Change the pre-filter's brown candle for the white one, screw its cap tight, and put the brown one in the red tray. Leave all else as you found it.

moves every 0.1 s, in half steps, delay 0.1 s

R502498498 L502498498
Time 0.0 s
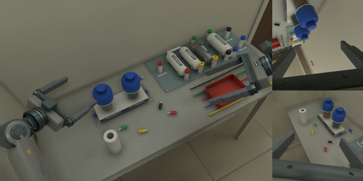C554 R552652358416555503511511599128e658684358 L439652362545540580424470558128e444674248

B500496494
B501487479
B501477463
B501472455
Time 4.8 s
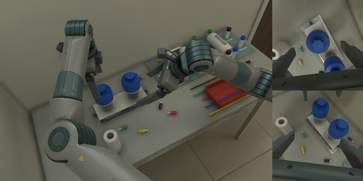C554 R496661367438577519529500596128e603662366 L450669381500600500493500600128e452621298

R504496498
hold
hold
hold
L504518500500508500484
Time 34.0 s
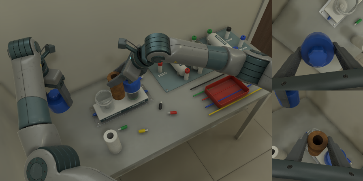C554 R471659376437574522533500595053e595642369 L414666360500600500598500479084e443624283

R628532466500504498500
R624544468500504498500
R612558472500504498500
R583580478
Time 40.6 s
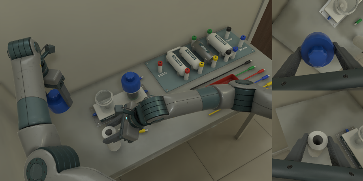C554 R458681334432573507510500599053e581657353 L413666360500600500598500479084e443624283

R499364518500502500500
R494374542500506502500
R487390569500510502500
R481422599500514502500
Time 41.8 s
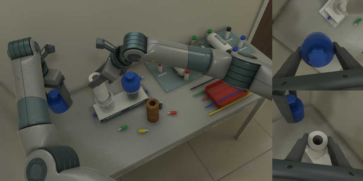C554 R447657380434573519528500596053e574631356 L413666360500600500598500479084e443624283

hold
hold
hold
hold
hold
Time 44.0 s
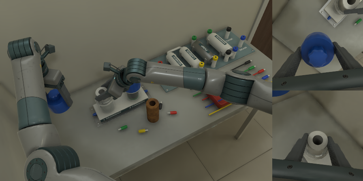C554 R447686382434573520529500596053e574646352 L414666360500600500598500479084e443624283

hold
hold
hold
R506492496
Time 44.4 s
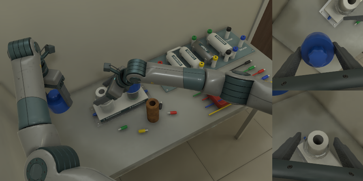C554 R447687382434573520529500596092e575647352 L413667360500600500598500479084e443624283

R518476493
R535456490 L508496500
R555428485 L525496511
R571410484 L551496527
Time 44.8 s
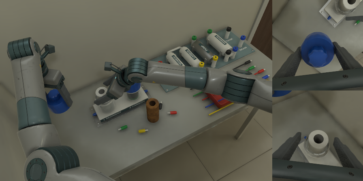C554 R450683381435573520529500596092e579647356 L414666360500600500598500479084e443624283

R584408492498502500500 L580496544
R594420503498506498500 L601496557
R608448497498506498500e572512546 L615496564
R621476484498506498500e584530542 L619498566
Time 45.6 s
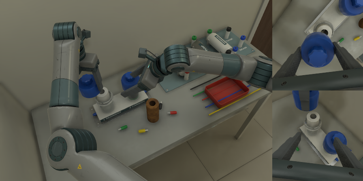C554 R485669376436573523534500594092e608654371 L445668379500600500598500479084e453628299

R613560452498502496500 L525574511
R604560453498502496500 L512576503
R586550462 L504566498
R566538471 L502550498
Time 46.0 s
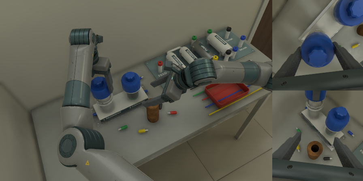C554 R503678368437574524536500593092e622664372 L450681381500600500598500479084e454635299

R541524482500502500500 L502534498
L502526498
L502516498
hold
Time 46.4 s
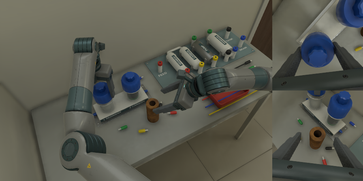C554 R510682365437574525537500593092e626667371 L450688381500600500598500479084e455638298

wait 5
R500498500
hold
hold
hold
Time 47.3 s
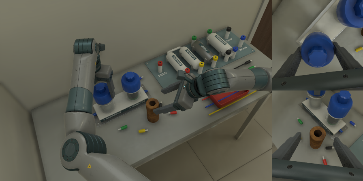C554 R510683365438574525537500593092e626667371 L450688381500600500598500479084e455638298

L504502498500546500500
L504502498500592500500
L504502498500626500500
L504502498500638500500
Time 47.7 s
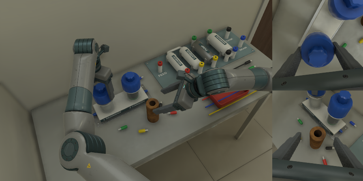C554 R510683365438574525537500593092e626667371 L450688381500600500581500441084e454636298

L504502498500642500500
L504502498500642500500
L504502498500642500500
L504502496500642500500
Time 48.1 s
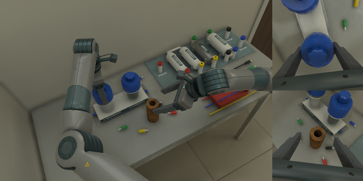C554 R510683365438574525537500593092e626667371 L450688381500600500512500401084e453634297

L504502496500642500500
L504502496500642500500
L504502496500642500500
L504502496500642500500
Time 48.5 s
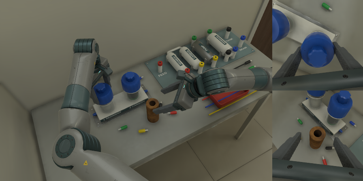C554 R510683366438574525537500593092e626667371 L450688382500600500434500425084e452631297

L504502496500642500500
L504502496500642500500
L504502496500644500500
L504502496500644500500
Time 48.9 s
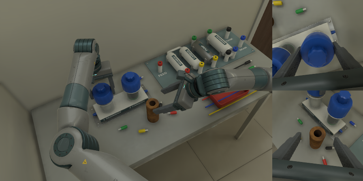C554 R510683366438574525537500593092e626667371 L450688382500600500400500498084e452629296

L504502496500642500500
L502502496500642500500
L502500496500642500500
L502500496500642500500
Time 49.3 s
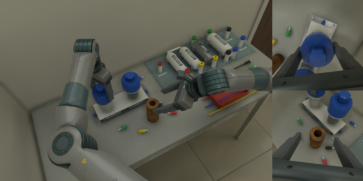C554 R510683365438574525537500593092e626667371 L450688382500600500432500573084e451628296

L502500496500642500500
L502500496500642500500
L502500496500642500500
L502500496500640500500
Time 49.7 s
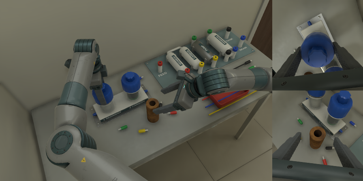C554 R510683365438574525537500593092e626667371 L450688382500600500509500600084e451626296

L502500498500640500500
L502500498500640500500
L502500498500642500500
L502500498500634500500
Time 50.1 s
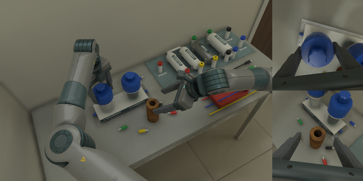C554 R510683365438574525537500593092e626667371 L450688381500600500580500561084e451625296

L502500498500596500500
hold
hold
hold
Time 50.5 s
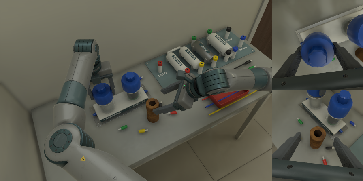C554 R510683365438574525537500593092e626667371 L450688381500600500597500523084e451624296

hold
hold
L502500498500500500516
hold
hold
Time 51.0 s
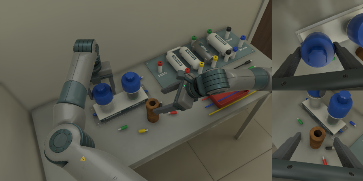C554 R510683366438574525537500593092e626667371 L450689381500600500597500522100e451625296

hold
R504496498 L504496498500474500500
L504496498500432500500
L504496500500394502500
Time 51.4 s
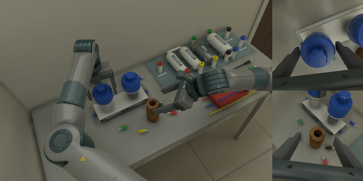C554 R510682365438574525537500593092e626667371 L450689381500600500595500530100e451625296

L502498500500372502500
L502498500500366500500
L502498498502362500500
L504496498502362500500e506518506
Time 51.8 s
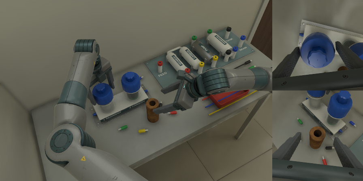C554 R510682366438574525537500593092e626667371 L450689382500600500551500586100e451626296

L504496498500362500500
L504496498500364500500
L502498498500364500500
L502498498500364500500
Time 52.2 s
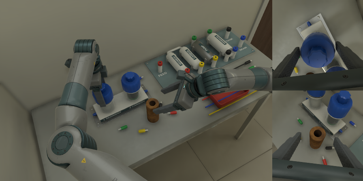C554 R510682366438574525537500593092e626667371 L450689381500600500472500596100e451628296

L502496498500362500500
L502496498500362500500
L504496498500362500500
L504498498500362500500
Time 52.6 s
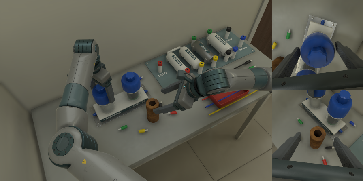C554 R510682366438574525537500593092e626667371 L450689381500600500411500546100e452629296

L504498498500364502500
L502498498500364502500
L502498498500364502500
L502496498500362500500
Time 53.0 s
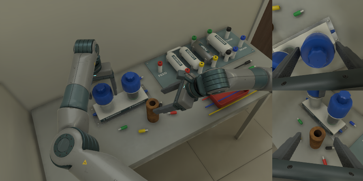C554 R510682366438574525537500593092e626667371 L450689381500600500406500467100e452631296

L504496498500362500500
L504496498500362500500
L504498500500364500500
L502498500500388500500
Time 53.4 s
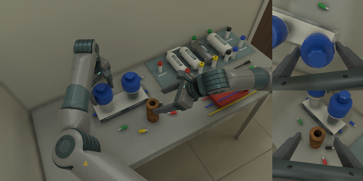C554 R510682366438574525537500593092e626667371 L450688381500600500460500409100e452633297

L502498498500430502500
hold
hold
L502496498500498500460
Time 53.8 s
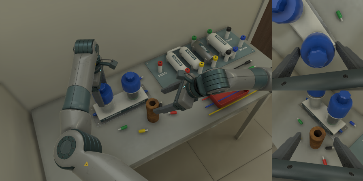C554 R510682366438574525537500593092e626667371 L450689381500600500499500400100e453634297

L502496498500500500460
L502496498500500500460
L504496498500500500490
L504496498500526500490
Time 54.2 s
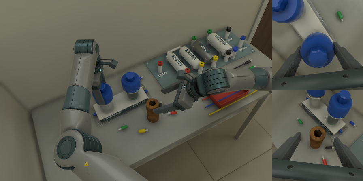C554 R510682366438574525537500593092e626667371 L450689382500600500499500400085e453634297

L504496498500570500490
L504498498500610500500
L504498498500632500500
L504498498500638500500
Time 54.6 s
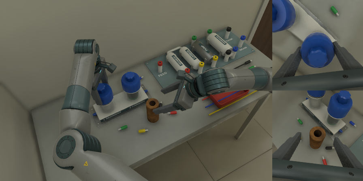C554 R510682366438574525537500593092e626667371 L450689382500600500458500409085e452632297

L504498498500640500500
L504498498500640500500
L504498498500640500500
L504498498500642500500
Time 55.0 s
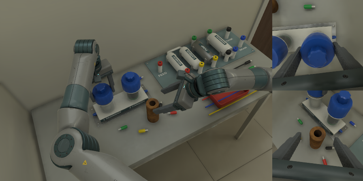C554 R510682365438574525537500593092e626667371 L450689382500600500405500469085e452630296

L504498498500642500500
L504498498500642500500
L504498498500640500500
L504498498500640500500
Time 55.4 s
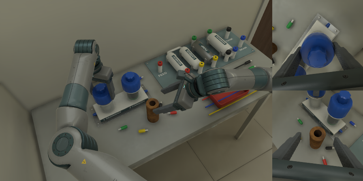C554 R510682366438574525537500593092e626667371 L450689382500600500413500550085e451628296

L504498498500640500500
L504498498500640500500
L504498498500642500500
L504498498500642500500
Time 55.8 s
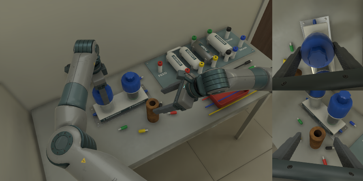C554 R510682366438574525537500593092e626667371 L450689382500600500478500598085e451627296

L504498498500642500500
L504498498500640500500
L504498498500640500500
L504498498500640500500
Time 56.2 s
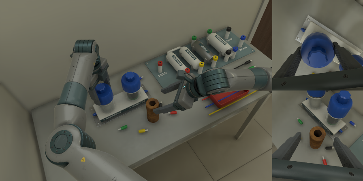C554 R510682366438574525537500593092e626667371 L450689382500600500558500581085e451625296

L504498498500640500500
L504498498500616500500
L504498498500572500500
hold
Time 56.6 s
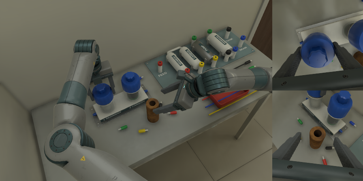C554 R510682366438574525537500593092e626667371 L450689382500600500598500519085e451625296

hold
hold
hold
L504498498500500500515
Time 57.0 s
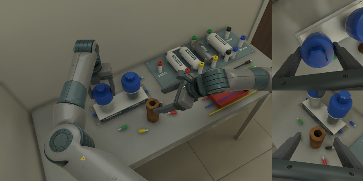C554 R510682366438574525537500593092e626667371 L450689382500600500599500511085e451624296

hold
hold
hold
L502498498500492500500
L502498498500454500500
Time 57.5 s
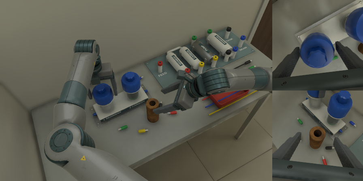C554 R510682366438574525537500593092e626667371 L450689382500600500599500511100e451625296

L502498498500408500500
L502496498500376502500
L502496498500364502500
L502496498500362500500
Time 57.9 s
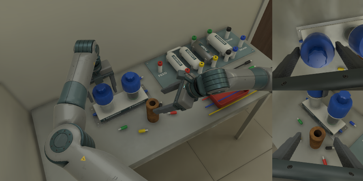C554 R510682366438574525537500593092e626667371 L450689382500600500580500560100e451625296

L502498498502360500500
L502498498502358500500
L502496498500358500500e508516506
L504496498500360500500
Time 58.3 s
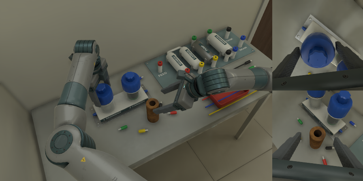C554 R510682366438574525537500593092e626667371 L450689381500600500510500599100e451627296

L504496498500360500500
L504498498500360500500
L502498498500360500500
L502498498500360500500
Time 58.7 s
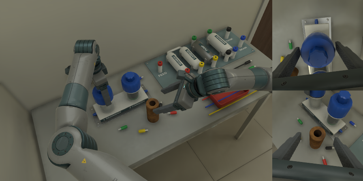C554 R510682366438574525537500593092e626667371 L450689381500600500433500575100e451629296

L502496498500358500500
L504496498500358500500
L504498498500360500500
L502498498500360502500
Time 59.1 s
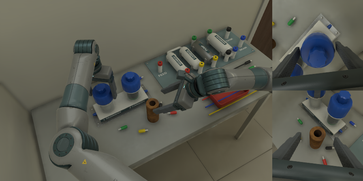C554 R510682366438574525537500593092e626667371 L450689381500600500400500500100e452630296

L502496498500360502500
L504496498500358500500
L504496500500360500500
L502498498500360500500
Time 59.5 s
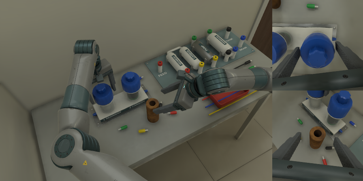C554 R510682366438574525537500593092e626667371 L450689381500600500433500426100e452632296

L502498498500368500500
L504498498500406500500
L504496498500450502500
L504496500500482502500
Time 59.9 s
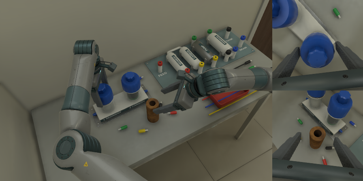C554 R510682366438574525537500593092e626667371 L450689381500600500495500400100e452633297

L502496498500496500460
L502496498500500500460
L502496498500500500460
L502496498500500500490
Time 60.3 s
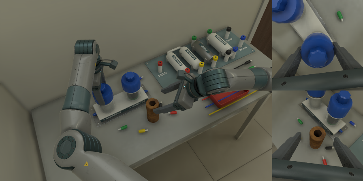C554 R510682366438574525537500593092e626667371 L450689382500600500499500400084e453633297

L502496498500508500490
L502498498500546500490
L502498498500590500500
L502498498500622500500
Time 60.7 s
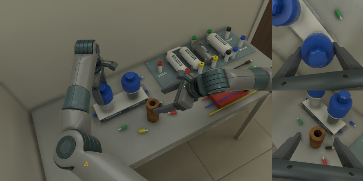C554 R510682366438574525537500593092e626667371 L450689381500600500476500403084e452633297

L502498498500636500500
L502498498500640500500
L502498498500640500500
L502498498500640500500
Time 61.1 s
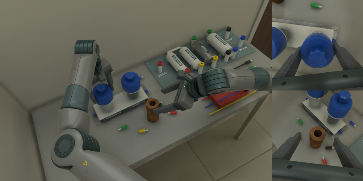C554 R510682365438574525537500593092e626667371 L450689381500600500413500450084e452631296

L502498498500640500500
L502498498500642500500
L504498498500642500500
L504498498500642500500
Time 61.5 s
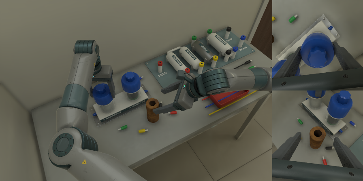C554 R510682365438574525537500593092e626667371 L450689381500600500405500531084e451629296

L504498498500640500500
L504498498500640500500
L504498498500640500500
L504498498500642500500
